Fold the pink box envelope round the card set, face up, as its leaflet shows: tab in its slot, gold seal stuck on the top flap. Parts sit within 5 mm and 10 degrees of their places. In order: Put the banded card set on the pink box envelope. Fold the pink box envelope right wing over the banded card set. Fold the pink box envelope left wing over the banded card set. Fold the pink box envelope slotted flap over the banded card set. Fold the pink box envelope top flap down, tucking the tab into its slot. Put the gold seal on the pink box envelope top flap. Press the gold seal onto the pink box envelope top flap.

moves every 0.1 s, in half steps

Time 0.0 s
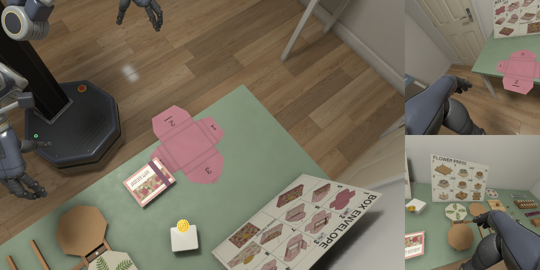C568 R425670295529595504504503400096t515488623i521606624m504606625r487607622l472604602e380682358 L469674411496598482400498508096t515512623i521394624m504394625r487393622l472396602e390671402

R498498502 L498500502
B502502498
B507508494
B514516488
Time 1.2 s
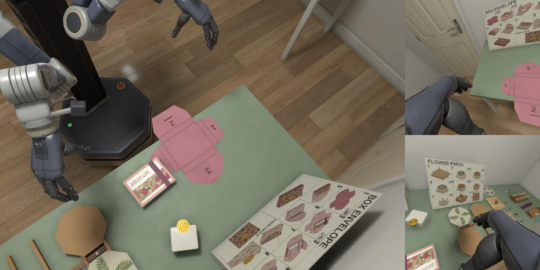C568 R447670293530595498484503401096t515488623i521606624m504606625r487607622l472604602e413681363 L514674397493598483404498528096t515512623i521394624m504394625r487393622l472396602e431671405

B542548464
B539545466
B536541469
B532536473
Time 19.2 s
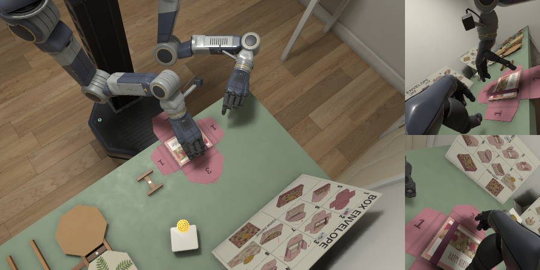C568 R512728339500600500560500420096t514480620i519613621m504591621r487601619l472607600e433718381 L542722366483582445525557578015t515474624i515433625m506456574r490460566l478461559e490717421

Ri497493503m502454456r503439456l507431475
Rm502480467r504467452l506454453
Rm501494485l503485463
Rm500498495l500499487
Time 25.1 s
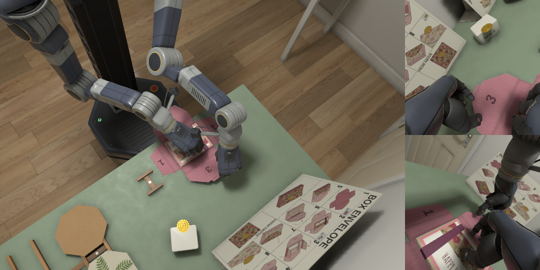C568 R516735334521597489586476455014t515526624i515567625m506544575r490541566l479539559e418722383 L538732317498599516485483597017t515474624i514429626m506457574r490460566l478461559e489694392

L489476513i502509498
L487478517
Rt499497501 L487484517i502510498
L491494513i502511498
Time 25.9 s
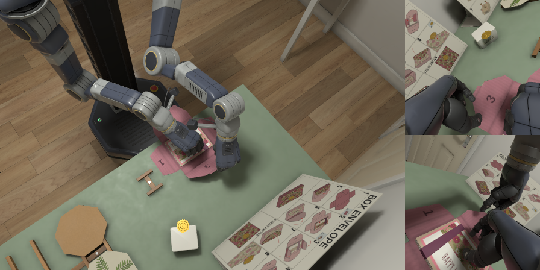C568 R516735335521597489586476455014t515526625i515567625m506544575r490541566l479539559e418722383 L535725320498599516485484597015t515474624i515433625m506457574r490460566l478461559e487694392

hold
L505504488504500500500
L510506473508500501500
L512516459508500503500
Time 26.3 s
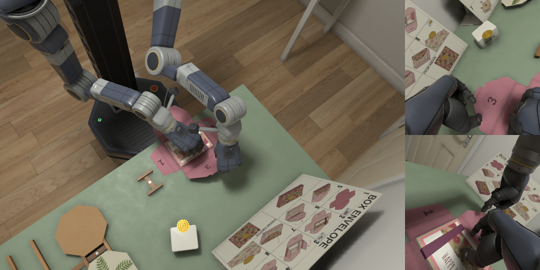C568 R516735335521597489586476455014t515527625i515567625m506544575r490541566l479539559e418722383 L536726318497598518484482597012t515475624i516438624m506457574r490460566l478461559e489692390

L510530453504500500500i499497501
Rt499496500 L503542462492500497500i498493502
L496546478482500496500
L495534490498500500500i499496501
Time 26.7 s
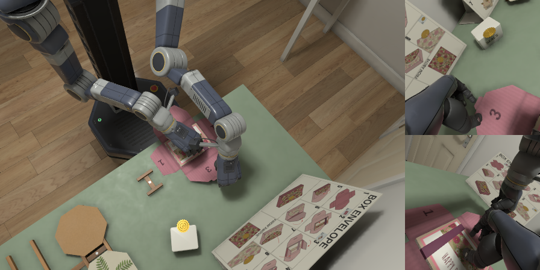C568 R516735334521597489586476455014t515526624i515567625m506544575r490541566l479539559e418722383 L537733309497599517485483597014t515474624i515435625m506456574r490460566l478461559e492691389

L496516498520500504500i500498500
Rt499496501 L496506504514500503500
L495502510496500500500
L493498513478500496500e458540525
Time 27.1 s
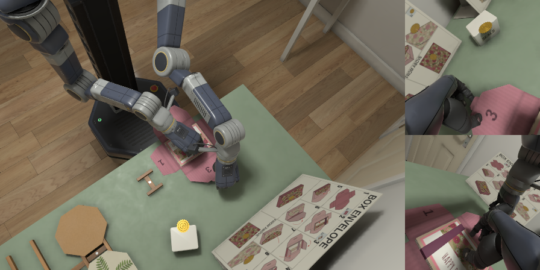C568 R516736334521597489586476455014t515526624i515567625m506544575r490541566l479539559e418722383 L536737310496598522485478596015t515474624i515433625m506456574r490460566l478461559e494689388

Rt499496501 L493494515466500493500e448554540
L495496516460500493500e454558550
L495496516458500494500e463556557
L495498516460500495500
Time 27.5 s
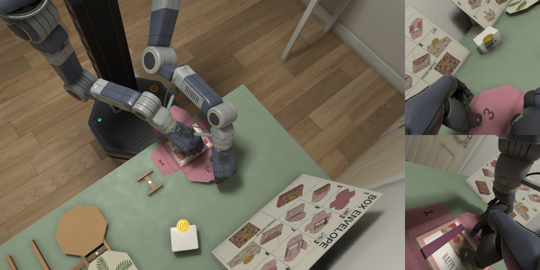C568 R516735334522597489586476455014t515526624i515567625m506544575r490541566l479539559e418722383 L535735311501600493485507599015t514474624i515431626m506456574r490460566l478461559e484701398

L493500515464500495500t501500500
L491502515470500495500i500502499
L491504515480500496500i500503499
L493508507498500500500t501502501
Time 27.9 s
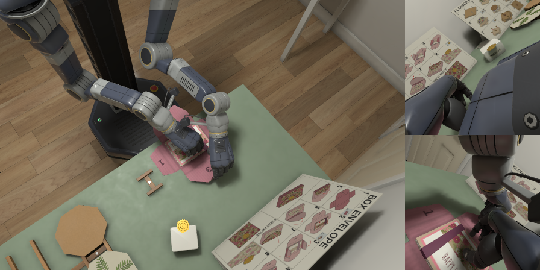C568 R516735335521597489586476455014t515526624i515567625m506544575r490541566l479539559e418722383 L533735313505596473485528595014t515473624i515431625m506456574r490460566l478461559e480710410

L496514500518500504500t501501501i500502500
L498516496528500506500t501496499i501505499m500500499r500500499l500500499
Rt499495501 L501512494532500507500t500493499i501507499m500500497r500500497l501500497
L501508494536500505500t500501500i500501500m500500501r500500501l500500501
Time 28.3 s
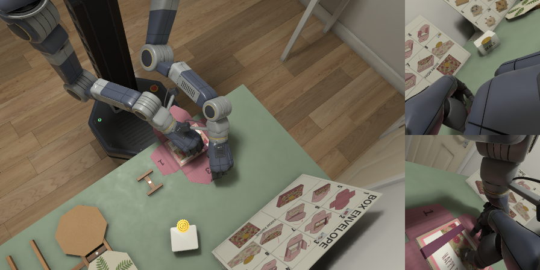C568 R516735334521597489586476455014t515526624i515567625m506544575r490541566l479539559e418722383 L533738314502599486485514598012t516471624i515433625m506456573r490460565l478461559e482705403

L502506496536500505500i499498501r500500501
L502504498526500504500m500500502l500500502
L502504500514500501500i499496501
L502506502506500501500
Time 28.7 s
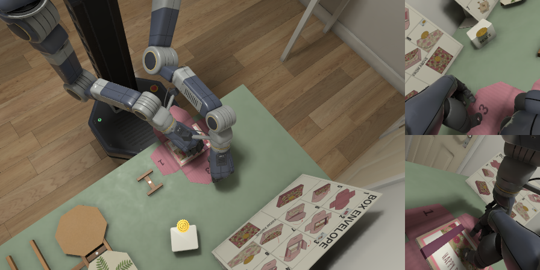C568 R516735335522597489586476455014t515526624i515567625m506544575r490541566l479539559e418722383 L533738313499600507484492598013t515473624i515435625m506457574r490460566l478461560e486698395

hold
Li499496500
hold
Rt499494502 L500506504498500500500i499495501
L497494508478500496500
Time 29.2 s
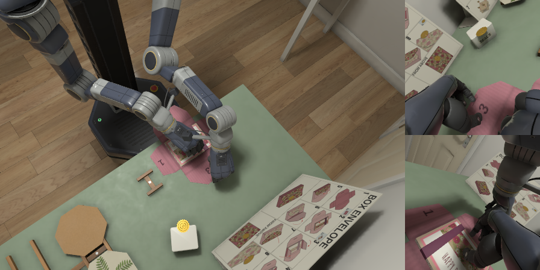C568 R516735334522597489586476455014t515526625i515567625m506544575r490541566l479539559e418722383 L533738314499600506484494599014t515474624i515432625m506457574r490460566l478461560e486698395

R498510502 L495478516458502494500e463548553
R498504500 L491464529458512496500i500499500
R492494497500498500500 L486462545466524499500i500502500
R467482487497486490500t499495500 L476470564466536503500i500503499
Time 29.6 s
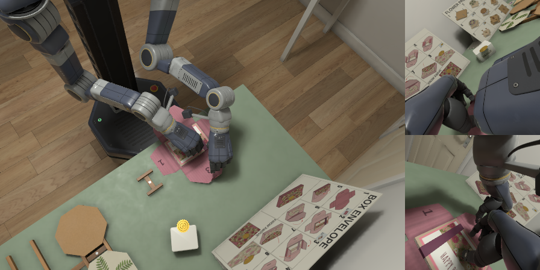C568 R515735334521597489586476455017t515523626i515567625m506544575r490541566l479539559e418722383 L531732319500598480493520598016t515474624i515430626m506457574r490460566l478461560e481708407

R438470477496472480500t500499499 L469480578464540503500
R414474469494464475500t501504499 L472490574468536501500
R403486462494462473500 L479500560474530502500
R405498460494462471500t500503499 L486512545478524502500e507516541
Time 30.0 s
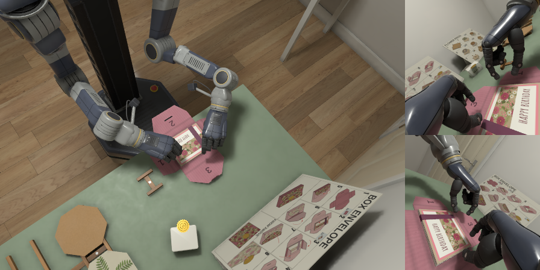C568 R496730326542590494588457481016t515525625i515568625m506544575r490541566l479539559e408723388 L525730334489590458520543588014t515474624i515432625m506457574r490460566l478461560e483717423

R413506463494464473500 L491520533482520502500
R428514470496470478500 L492522521488514503500
R450522480498474482500 L497522510
R471518489499482490500 L500520504
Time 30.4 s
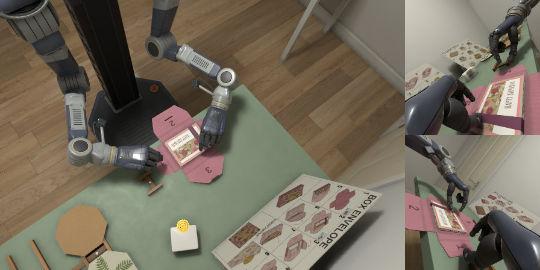C568 R483733321557582501582443501015t515526624i515568625m506544575r490541566l479539559e410723388 L524734337484586452526550582013t516472624i515432625m506457574r490460566l478461560e483719428

R488508497 L500518502
R498502500500500500500 L500520502
L498516500t499506501
Lt499509502
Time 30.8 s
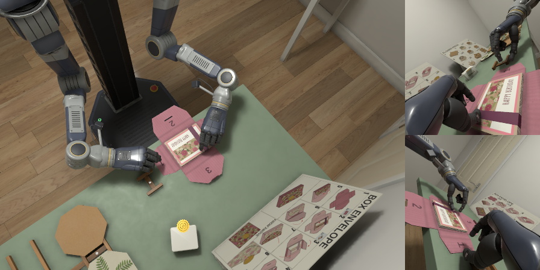C568 R482734321557582502582443503015t515526624i515568625m506544575r490541566l479539559e411723387 L524736338484586452526550582007t516467622i515432625m506457574r490460566l478461560e484719429

Lt498511502
Lt498513503
Lt498514503
Lt498515503
R500500500 Lt498516503
Lt498517503
Lt498518503
